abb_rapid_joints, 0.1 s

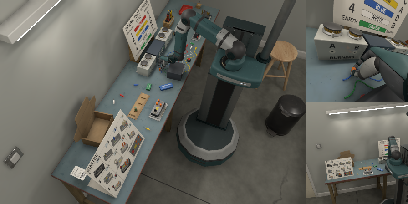R joints 104 71 109 -41 31, -35 -503 25, 26 -21 -94, -62 -79 0, 1, tips 15 36 125, 15 60 126, 6 44 70. Torso joints 791. Base. Camera 1299 29 1614, -52 -23 -82, -40 91 0
MoveAbsJ [104.1,70.8,108.7,-40.7,30.6], vmax, fine, tool0;
g_MoveTo 0.8;
Set_thumb [14.8,36.0,124.6];
Set_index [15.5,60.0,125.9];
Set_middle [6.4,43.6,69.7];
Set_torso [790.7];
Set_base [0.0,0.0,0.0];

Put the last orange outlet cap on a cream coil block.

g_MoveTo 0.0;
Set_thumb [16.3,43.8,122.6];
Set_index [16.5,51.9,123.6];
Set_middle [6.3,43.5,68.0];
Set_base [-0.2,0.0,0.0];
